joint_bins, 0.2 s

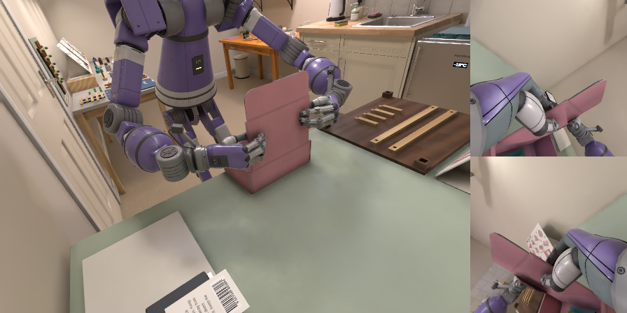R joints 34 34 -14 80 129 -49 -5, 517 -149 961, -4 100 0, 100 4 0, 10, tips 14 28 123, 18 53 124, 5 54 124, -13 52 120. L joints 65 29 -59 60 -23 52 160, 540 6 964, -37 -93 0, -93 37 0, 11, tips 15 -23 124, 20 -48 125, 2 -49 125, -12 -48 120. Torso joints 470. Base. Camera 906 -501 1261, -68 48 -56, 64 75 -14

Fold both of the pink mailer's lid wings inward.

127 128 128 129 128 128 128 91 129 118 129 128 139 128 128 137 128 128 141 128 123 132 130 139 129 118 127 96 128 136 128 128 112 126 128 115 128 128 111 129 128 128 128 128
